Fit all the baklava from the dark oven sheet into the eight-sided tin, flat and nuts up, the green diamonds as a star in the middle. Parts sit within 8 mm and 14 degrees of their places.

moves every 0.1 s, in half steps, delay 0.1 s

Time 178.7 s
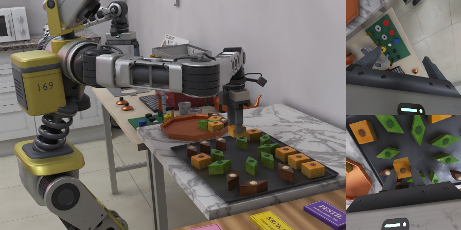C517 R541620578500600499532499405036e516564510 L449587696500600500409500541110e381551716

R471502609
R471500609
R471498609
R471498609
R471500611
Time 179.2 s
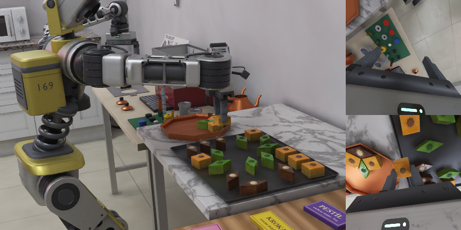C517 R532620610500600499532499405036e525566541 L449587696500600500409500541110e381551716

R471500611
R471500609
R473502608
R472506606
R475512594
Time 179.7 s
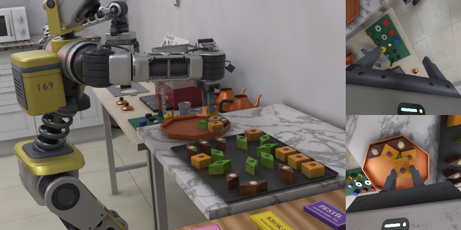C517 R524621639500600499532499405036e521567570 L448587696500600500409500541110e381551716

R479514575
R486514551
R491510532
R497506514
R500502504
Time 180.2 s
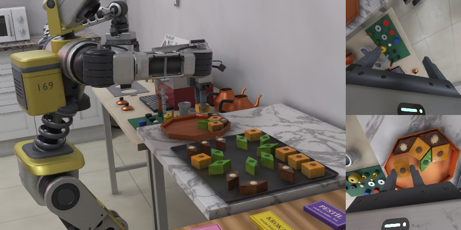C517 R520624654500600499532499405036e516568582 L448587696500600500409500541110e381551716

hold
hold
R500510500502502499500
R501522502
R501530502
R499532503
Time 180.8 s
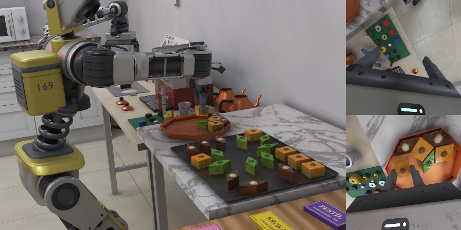C517 R520626655500600500531500405036e516569583 L448587696500600500409500541110e381551716

R500530500
R504526499
R504520500
R503514501
hold
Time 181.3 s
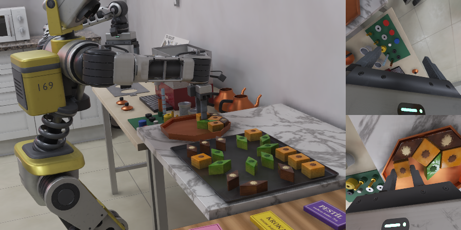C517 R521634655500600500531500405036e515573583 L449587696500600500409500541110e381551716

hold
R498500501500500500513
hold
hold
hold
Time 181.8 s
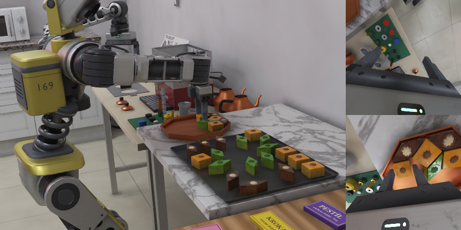C517 R521634655500600500531500405049e514573583 L448587696500600500409500541110e381551716

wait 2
R502490499
R501476497
R505458491
R511448480500498500500
R528450456500494500500
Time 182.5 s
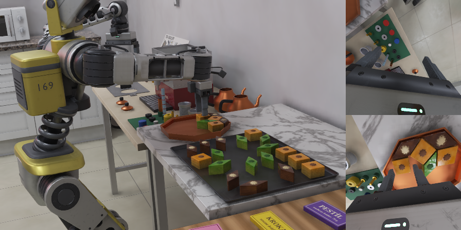C517 R521628654500600500531500405049e515571582 L448587696500600500409500541110e381551716

R541460432498488501500
R554474414498484501500
R557486406500482500500
R560496402500482500500
R559500401500482500500
